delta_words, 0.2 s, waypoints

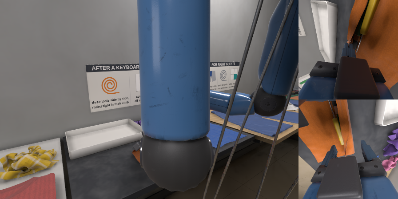R 73 317 724, -15 96 24, -49 -29 83, 78. L -36 347 659, -39 64 66, 33 77 -55, 2. Base. Camera 388, -1 20 98, 100 4 0

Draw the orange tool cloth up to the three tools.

R left 5 up 3 away 1 tipnear 6 tipright 4 L right 0 open 1
